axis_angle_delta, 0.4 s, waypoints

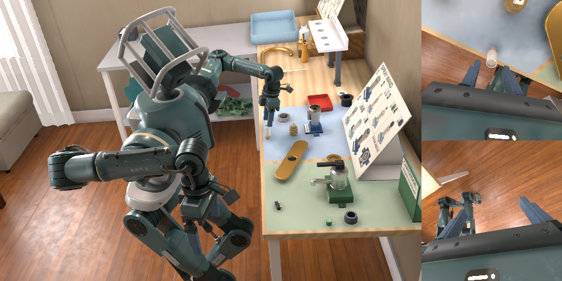R 317 -450 327, 0 0 -100, 0 -100 0, 110. L 245 396 91, -15 -8 -99, 49 -87 0, 46. Base. Camera 645 -1052 1023, -35 75 -55, 93 34 -13

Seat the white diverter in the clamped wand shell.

left position: -0.3 -0.2 -2.1; rotation: 0.74 0.67 -0.05 0.1
base: 0.0 0.0 0.0
